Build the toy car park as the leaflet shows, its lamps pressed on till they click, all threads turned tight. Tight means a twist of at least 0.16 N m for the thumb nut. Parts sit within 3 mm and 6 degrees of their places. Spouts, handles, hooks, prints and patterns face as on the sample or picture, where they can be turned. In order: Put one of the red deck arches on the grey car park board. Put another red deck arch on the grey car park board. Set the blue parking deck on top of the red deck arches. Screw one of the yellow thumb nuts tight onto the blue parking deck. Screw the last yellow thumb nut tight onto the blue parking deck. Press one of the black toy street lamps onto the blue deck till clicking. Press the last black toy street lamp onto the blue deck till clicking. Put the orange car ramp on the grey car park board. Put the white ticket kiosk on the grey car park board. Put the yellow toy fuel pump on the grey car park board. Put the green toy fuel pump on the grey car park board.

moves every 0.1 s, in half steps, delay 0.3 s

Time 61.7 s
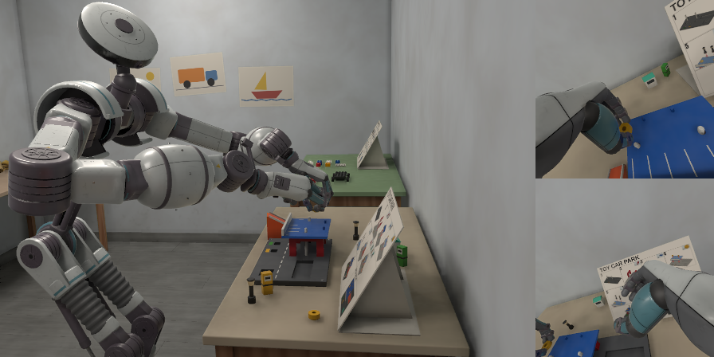C511 R517585603533559574591500459049t521523653i530593654m506593654e382546506 L531612690507600501400507496019t522462653i530423654m506423654e464573797

hold
Lt502482495i499513496
hold
L502500502
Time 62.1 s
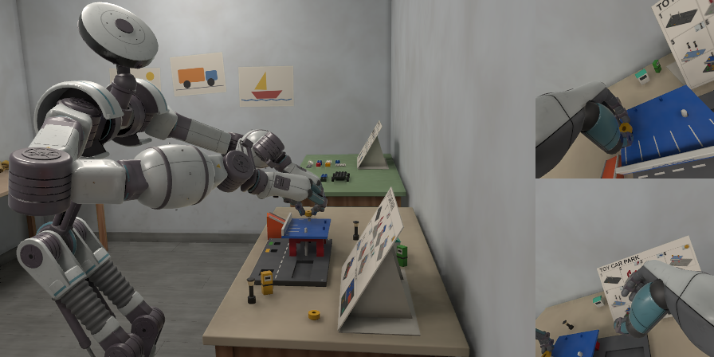C511 R517585603533559574591500459049t521523653i530593654m506593654e382546506 L526615689505600501400505499019t522462653i530423654m506423655e463575798

L504502504t502483495i500511496m501506497
L504506504
L502510502500502500500t501483495
L500512500500506500500t501482495m500506498
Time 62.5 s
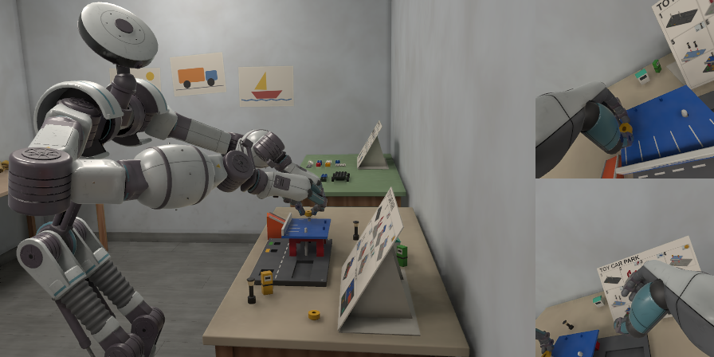C511 R517585603533559574591500459049t521523653i530593654m506593654e382546506 L526615689505600501400505499019t522463653i529423654m506423654e463575798

L500510500500514500500t502480494i499512496
L500504500500528500500i499513496
L500500502500546500500m501507497
L498500502498568500500e471458552
